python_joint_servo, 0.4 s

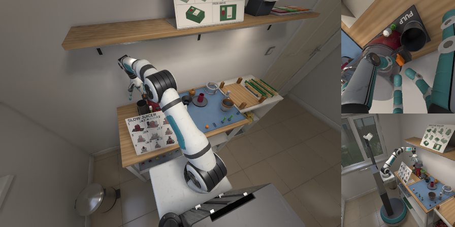R joints -16 49 58 -13 76 18, 732 132 260, 2 -23 -97, 100 2 1, 31, tips 0 -24 147, 108 -35 133, 14 19 147, -14 19 146, -108 -35 133. Torso joints 777. Base. Head -20 52. Camera 15 163 856, 58 -21 -79, -34 -94 0
arm.servo_j([-0.275, 0.853, 1.011, -0.234, 1.327, 0.323])
arm.gripper.move(0.031)
arm.move_thumb(0.000, -0.024, 0.147)
arm.move_index(0.108, -0.035, 0.133)
arm.move_middle(0.014, 0.019, 0.147)
arm.move_ring(-0.014, 0.019, 0.146)
arm.move_little(-0.108, -0.035, 0.133)
torso.move(0.777)
base.move(0.000, 0.000, 0.000)
head.move(-0.349, 0.907)

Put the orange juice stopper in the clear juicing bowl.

arm.servo_j([-0.273, 0.755, 1.100, -0.206, 1.332, 0.267])
arm.gripper.move(0.032)
arm.move_index(0.112, -0.036, 0.130)
arm.move_middle(0.014, 0.020, 0.147)
arm.move_little(-0.112, -0.036, 0.130)
